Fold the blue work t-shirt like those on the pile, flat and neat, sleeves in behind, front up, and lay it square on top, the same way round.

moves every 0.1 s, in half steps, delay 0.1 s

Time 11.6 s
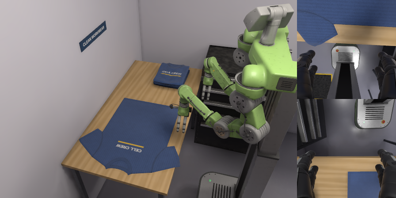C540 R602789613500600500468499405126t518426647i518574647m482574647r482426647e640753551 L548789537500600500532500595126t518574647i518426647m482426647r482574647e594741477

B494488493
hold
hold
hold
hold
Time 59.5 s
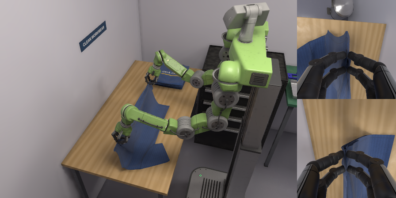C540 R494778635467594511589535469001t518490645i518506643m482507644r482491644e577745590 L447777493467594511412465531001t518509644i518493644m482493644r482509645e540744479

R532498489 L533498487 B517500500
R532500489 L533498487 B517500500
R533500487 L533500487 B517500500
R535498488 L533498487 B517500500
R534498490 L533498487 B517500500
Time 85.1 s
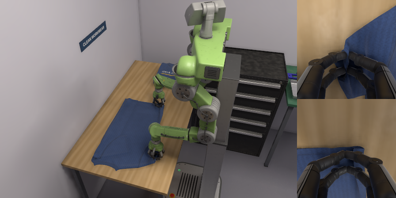C540 R511832630501600500595499468000t518493643i518502641m482505642r482496642e570758583 L500836504500600500405500532000t519509643i518494643m482492643r482508643e570754477

R503486496499500496500t500469504i500536506m500533504r500466504
R503486496t500468503i500539505m500535504r500464504
R505488495498500498500t500477502i500530503m500529503
R507488495499500496500r500487500
R507490495i500505500
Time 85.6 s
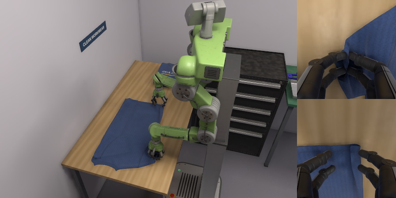C540 R512829629503600499595496468062t518460647i518538646m482538647r482461647e570757583 L500836504500600500405500532000t519509643i518494643m482492643r482508643e570754477

R505494497498500498500
hold
hold
hold
hold
hold
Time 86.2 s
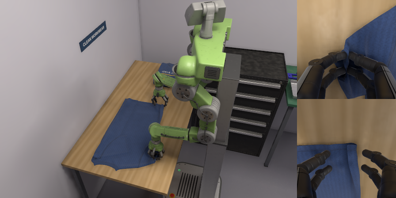C540 R513828629505600498594495468066t518459647i518541646m482541647r482459646e570756583 L500836504500600500405500532000t519509643i518494643m482492643r482507643e570754477

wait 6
R504500499t500505500i500495500m500495500r500505500
R509502497502500502500
R513504494t500505500i500495500m500495500r500505500
R516508493501500504500t500505499i500494499m500494499r500506499
R513510494503500505500t500512498i500483497m500483497r500517497
R511510496503500505500t500501500i500499500m500499500r500501500
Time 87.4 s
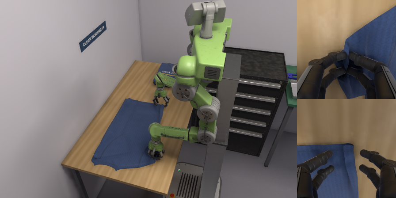C540 R516829628502600499595498468052t518466646i518534646m482534646r482466646e574757580 L500836504500600500405500532000t519509643i518494643m482492643r482507643e570754477

R505510497501500504500t500497501
R502512498501500504500t500494501i500508502r500492502
R502514500501500504500m500504501
R500516500501500504500
R500514500501500504500m500501500
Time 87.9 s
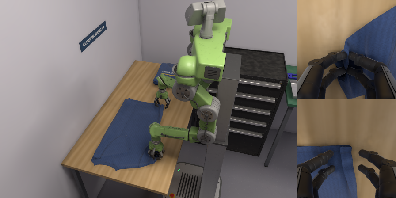C540 R517832627498600501595502467053t518465647i518534647m482534647r482466647e576757578 L500836504500600500405500532000t519509643i518494643m482492643r482507643e570754477

R500508500
R500504500
hold
hold
hold
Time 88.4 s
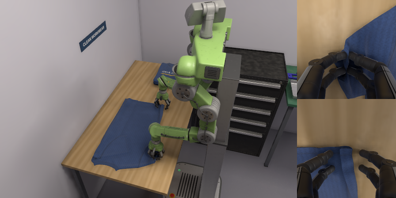C540 R517834627497600501595503468053t518465647i518534647m482535647r482465647e577758578 L500836504500600500405500532000t519509643i518494643m482492643r482507643e570754477

hold
R500502498
hold
R500502500
R500502500
R500504500
hold
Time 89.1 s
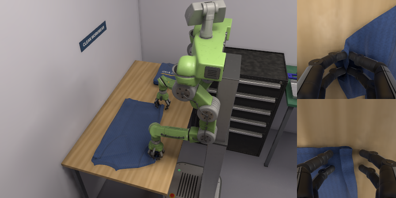C540 R517835627497600501595503468053t518465647i518534647m482535647r482465647e577758578 L500836504500600500405500532000t519509643i518494643m482492643r482507643e570754477

hold
R498502500
R498504500
R500504500
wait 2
Rr500499500
R500504500
R500506500
hold
Rt500503500i500496500m500496500r500504500
R498504500t500508498i500488498m500489498r500512498
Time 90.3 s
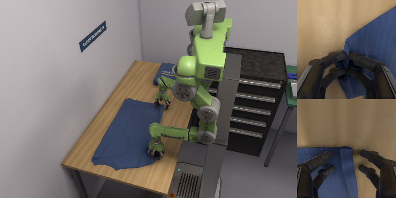C540 R517835627497600501594503467053t518466647i518535646m482535646r482465647e576758578 L500836504500600500405500532000t519509643i518494643m482492643r482507643e570754477

Rt500517496i500476494m500476494r500524494
R498506502t500525492i500465488m500465488r500535487
R498504502t500519495i500475492m500475492r500526491
Rt500509499i500490498m500490498r500510498
R498500500t500501501i500501502m500498501r500502501
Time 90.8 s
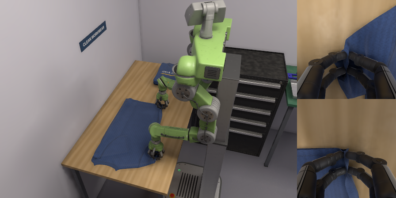C540 R516836628497600501595503468001t518488642i518506639m482509640r482492640e576758579 L500836504500600500405500532000t519509643i518494643m482492643r482507643e570754477

R496500499t500494503i500509505m500506504r500493504
Rt500488504i500517506m500514505r500485505
R498502502t500487504i500519506m500517505r500483505
R496502501i500512503m500512503
Rt500492503r500491503
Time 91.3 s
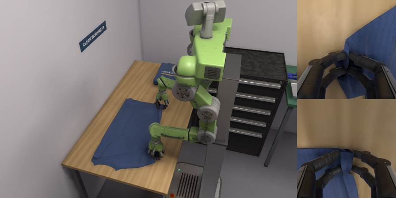C540 R515835628497600502594504467029t518477646i518522646m482521646r482479645e576758579 L500836504500600500405500532000t519509643i518494643m482492643r482507643e570754477

R498506500t500498501i500501501m500501501r500498501
Rt500506499i500492499m500492499r500508499
R498506500t500515495i500479493m500479493r500521493
Rt500525489i500466484m500467484r500533484
R498504502t500527487i500464479m500464479r500536479
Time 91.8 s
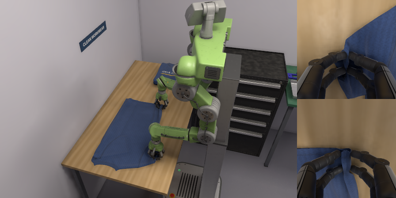C540 R515836628497600501595503467001t518489642i518506641m482508642r482492642e575758579 L500836504500600500405500532000t519509643i518494643m482492643r482507643e570754477

R496500501t500516493i500480489m500477488r500523488
R496502499t500511496i500486494m500483493r500517493
R498504500t500509497i500489496m500486495r500513495
R498504500t500511496i500485494m500483492r500517493
R498504502t500510496i500486494m500484493r500516493
